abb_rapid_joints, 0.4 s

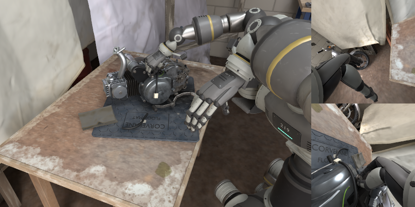R joints 98 135 -83 115 110 -35 -46, 369 -610 192, 7 -35 -93, 97 23 -1, 2, tips 12 29 104, 13 50 105, 6 37 59, -9 33 53, -18 33 47. L joints 155 16 -76 122 96 -103 107, 470 -50 392, 0 0 -100, -100 0 0, 81, tips 13 10 103, 18 -89 104, 3 -90 105, -11 -90 102, -24 -88 86. Torso joints 139. Camera 749 296 739, -32 -74 -59, -92 40 0
T_ROB_R: MoveAbsJ [98.1,135.4,-83.3,115.1,109.6,-35.4,-46.5], vmax, fine, tool0;
T_ROB_R: g_MoveTo 1.6;
T_ROB_R: Set_thumb [11.6,29.1,104.3];
T_ROB_R: Set_index [13.4,49.9,105.2];
T_ROB_R: Set_middle [5.7,36.5,58.9];
T_ROB_R: Set_ring [-8.5,33.5,52.5];
T_ROB_R: Set_little [-17.6,33.2,47.1];
T_ROB_L: MoveAbsJ [154.9,15.7,-75.6,121.7,95.9,-102.8,106.5], vmax, fine, tool0;
T_ROB_L: g_MoveTo 80.6;
T_ROB_L: Set_thumb [12.6,10.4,103.3];
T_ROB_L: Set_index [17.7,-89.1,104.2];
T_ROB_L: Set_middle [3.3,-89.6,105.2];
T_ROB_L: Set_ring [-10.5,-90.1,102.1];
T_ROB_L: Set_little [-23.6,-87.9,85.7];
Set_torso [139.4];

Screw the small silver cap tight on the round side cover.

T_ROB_R: MoveAbsJ [87.9,136.3,-79.2,122.9,75.7,-31.5,7.8], vmax, fine, tool0;
T_ROB_R: g_MoveTo 0.0;
T_ROB_R: Set_thumb [14.7,43.7,99.3];
T_ROB_R: Set_index [15.5,36.2,100.1];
T_ROB_R: Set_middle [5.7,36.5,55.5];
T_ROB_R: Set_ring [-8.5,33.5,50.0];
T_ROB_R: Set_little [-17.3,33.5,45.7];
T_ROB_L: MoveAbsJ [155.0,15.7,-75.5,121.6,96.0,-102.9,106.5], vmax, fine, tool0;
